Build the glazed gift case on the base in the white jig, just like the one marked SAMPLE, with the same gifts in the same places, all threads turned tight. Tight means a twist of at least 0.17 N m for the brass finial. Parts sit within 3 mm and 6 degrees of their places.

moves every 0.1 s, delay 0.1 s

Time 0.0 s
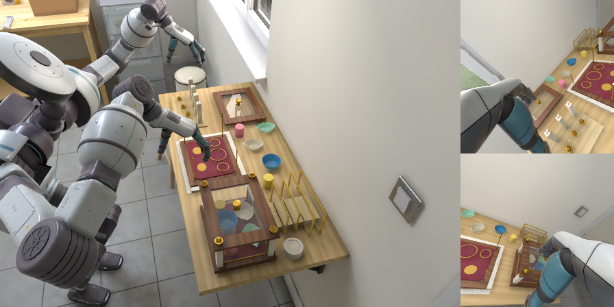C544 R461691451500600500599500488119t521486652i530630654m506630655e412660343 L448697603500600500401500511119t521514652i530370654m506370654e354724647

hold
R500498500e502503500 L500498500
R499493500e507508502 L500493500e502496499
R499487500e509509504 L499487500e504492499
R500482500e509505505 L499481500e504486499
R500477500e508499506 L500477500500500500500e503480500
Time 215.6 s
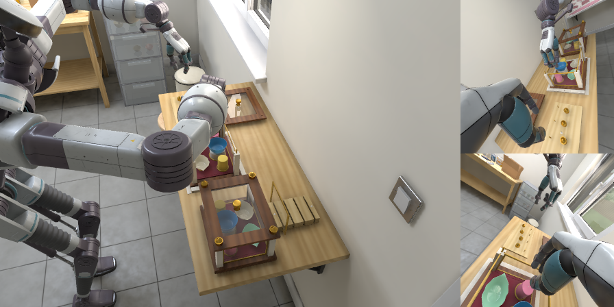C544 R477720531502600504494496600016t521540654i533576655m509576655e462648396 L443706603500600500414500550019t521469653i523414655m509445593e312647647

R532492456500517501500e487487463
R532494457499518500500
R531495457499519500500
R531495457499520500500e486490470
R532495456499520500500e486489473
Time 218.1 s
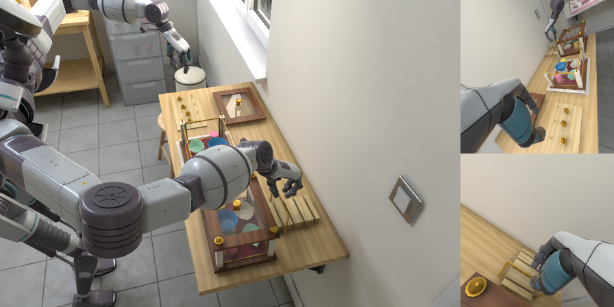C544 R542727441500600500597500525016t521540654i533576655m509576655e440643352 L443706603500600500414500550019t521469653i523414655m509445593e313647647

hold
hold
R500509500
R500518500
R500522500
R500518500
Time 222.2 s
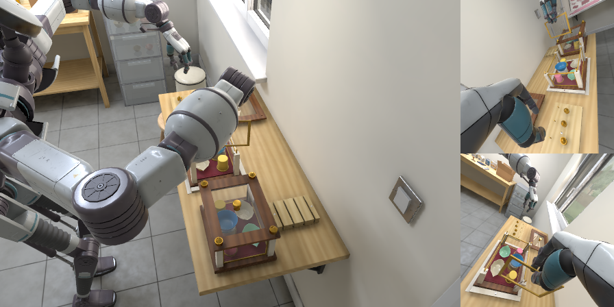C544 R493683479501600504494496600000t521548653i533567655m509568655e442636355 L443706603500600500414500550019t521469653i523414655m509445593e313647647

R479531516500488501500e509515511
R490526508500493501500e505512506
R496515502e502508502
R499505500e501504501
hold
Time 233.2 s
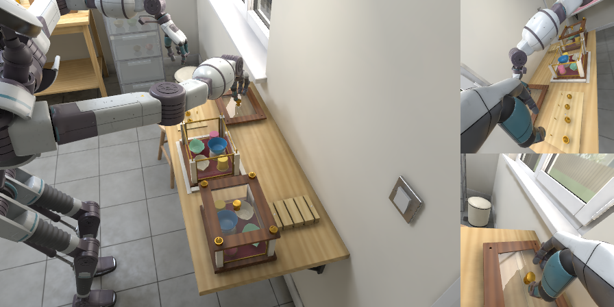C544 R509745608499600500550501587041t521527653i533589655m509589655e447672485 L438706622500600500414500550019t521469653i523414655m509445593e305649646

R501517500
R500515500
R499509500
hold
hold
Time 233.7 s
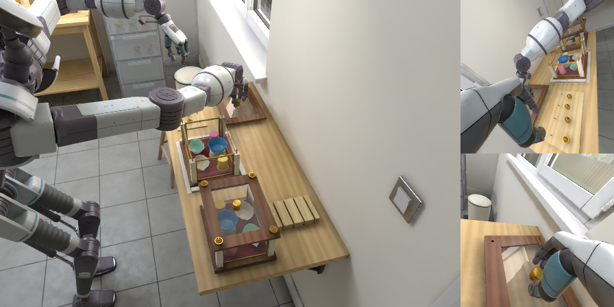C544 R509754608499600500550501586041t521527653i533589655m509589655e444678487 L438706622500600500414500550019t521469653i523414655m509445593e305649646

hold
Rt500504500i500497500m500498500
Rt500507500i500494500m500495500
Ri500494500
Rt500506500i500494500m500495500
Rt500504500i500494500m500495500
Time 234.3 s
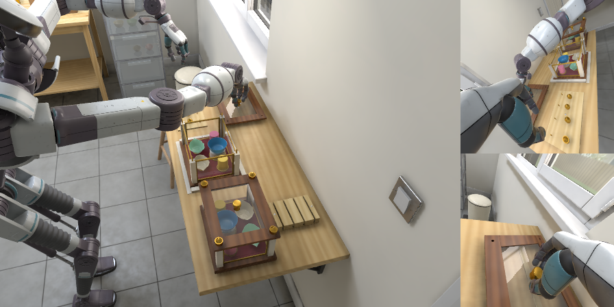C544 R509754608499600500550500586030t521533653i533583655m509584655e444678487 L438706622500600500414500550019t521469653i523414655m509445593e305649646

Rt500504500i500494500m500495500
Rt500499500i500494500m500495500
Ri500494500m500495500
Ri500499500m500495500
Ri500500499m500495500
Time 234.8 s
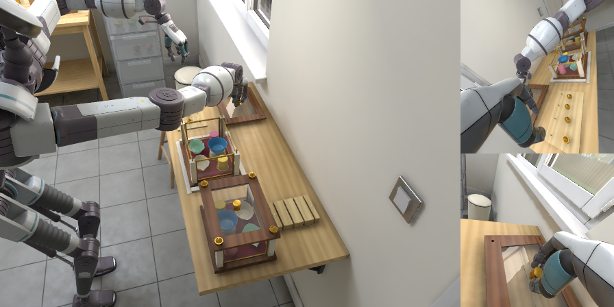C544 R509754608499600500550500586022t521534654i534576656m509577655e444678487 L438706622500600500414500550019t521469653i523414655m509445593e305649646

Rt501507499i499495499m500498499
Rt502516496i499490497m500494497
R499498499t502521494i498487496m500492495
R496487499
R491474498t502521494i498487496m499491496
R484464496t502523493i498487496m499490496
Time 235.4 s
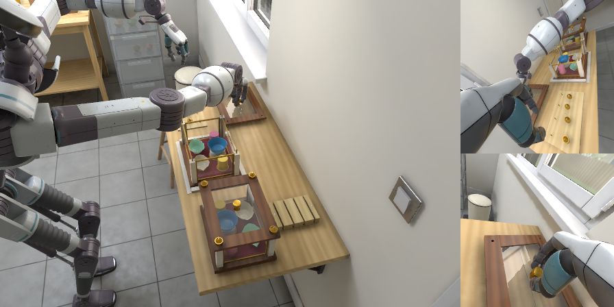C544 R509752608499600500550501586017t521537653i534574655m509575654e445677485 L438706622500600500414500550019t521469653i523414655m509445593e305649646

R478460493t503526492i497486496m499489496
R480454492t503526491i497486495m500489495e516481475
R484450489i497486495m500490496e514480474
R488453479e517477469
R491457468e518476460
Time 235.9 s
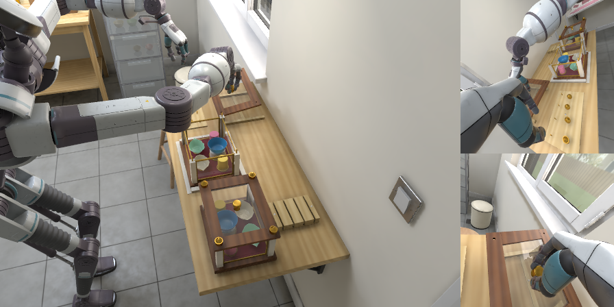C544 R499731604500600500550500586012t521539653i534572655m509572653e454667472 L438706622500600500414500550019t521469653i523414655m509445593e305649646

R491465458e518481452
R490471452e516483447
R489480448e513488444
R488483448500500501500e510490444
R488487447e507492444
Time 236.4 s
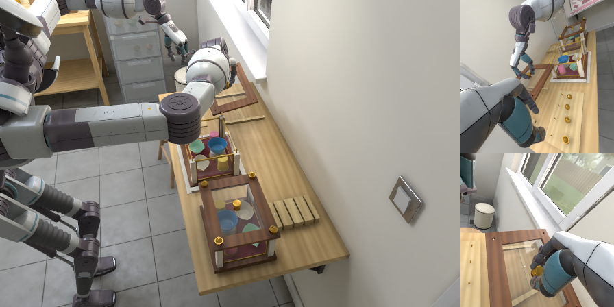C544 R493714582501600500550499586012t521540653i534572655m509572653e463657445 L438706622500600500414500550019t521469653i523414655m509445593e305649646

R489495441e505494444
R491504432m499483492e502498440
R494511425t501505498i490464492e500501441
R504501496501500500500m500496498e500500502 L504498493 B500500500
R510507515i481439495m499496498
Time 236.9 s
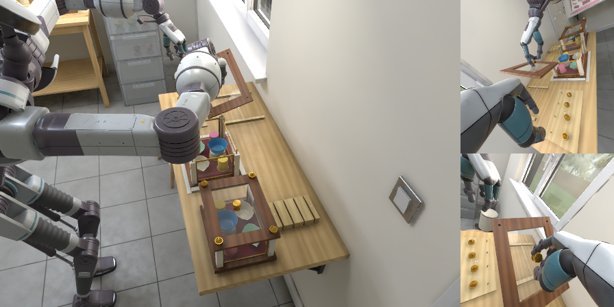C544 R483703561503600505548494588011t524561645i550619655m509566651e465652418 L436707624500600499413501550019t521469653i523414655m509445593e304649646

Rt500503499i497485495m499496498
Rt501505499i498488496m499495498
hold
Rt500504500i497490497m500497499
Rt499498501i498493498m500499500
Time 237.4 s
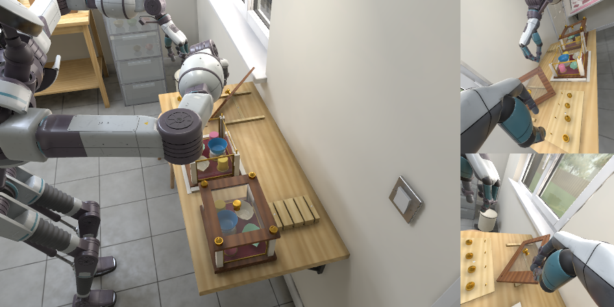C544 R485705565502600505548494587000t523559647i534567654m508564651e465653423 L437707623500600500413500550019t521469653i523414655m509445593e304649646

Rt498485506i500500501m501504504 L502501500
Rt498488505i501498501m501501503
Rm501500502
Rt499499501m500498500
Rt500502500i500498499m500498500
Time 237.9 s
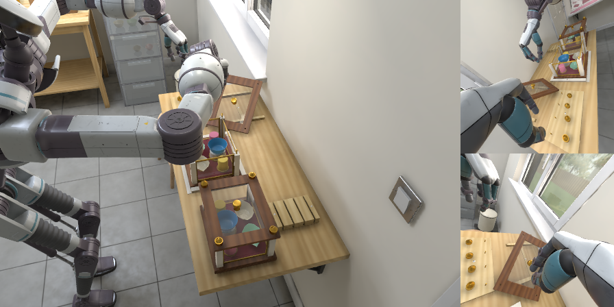C544 R486705565502600505548495587000t521547652i534567656m509566655e465653424 L437707623500600500413500550019t521469653i523414655m509445593e304649646

Rt500502500
Rt500502500
Rt500502501i499500500
Rt500503501
R500501501
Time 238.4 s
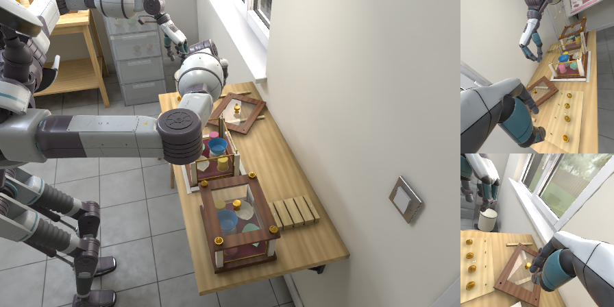C544 R485705564502600505548494587000t521549653i534565655m509565655e465652424 L437707623500600500413500550019t521469653i523414655m509445593e304649646

R504507506500503500500t500497500i501504500m500505500
R509516512499507501500t500486500i502514501m500514500
R513525520499512501500t501481500i500521500m500520500
R517532525499516500500t500480500i499517500m500516500
R518535528498519500500i499512500m500512500e495513541
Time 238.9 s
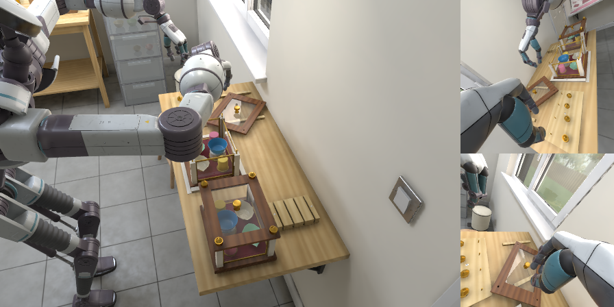C544 R489710569501600504557496582017t521539654i535577655m509577655e465656430 L437706623500600500413500550019t521469653i523414655m509445593e304649646

R519535528498521500500i500506500e493512546
R519535528498522499500e490514548
R519536528499522499500e487518549
R519534528499521499500e484517549
R518533526499518499500e482523548
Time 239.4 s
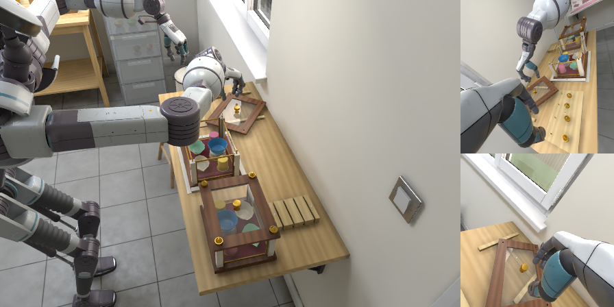C544 R499729584500600501584500555042t521527654i534589655m509589655e461664455 L437706623500600500413500550019t521469653i523414655m509445593e304649646

R514527521499514499500e482527538
R510519515500509499500e485521527
R505509507500505499500e492510514
R502503502
hold
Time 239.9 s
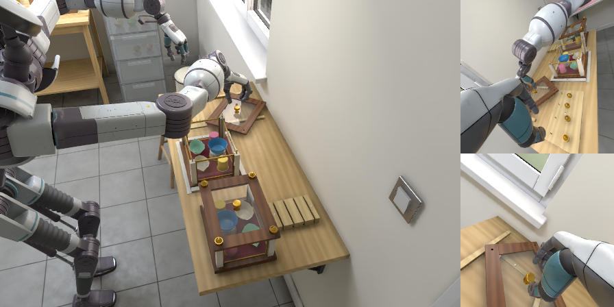C544 R506741594499600499594502535042t521527654i534589655m509589655e453674473 L437707623500600500413500550019t521469653i523414655m509445593e304649646

hold
hold
hold
hold
hold
R501508499
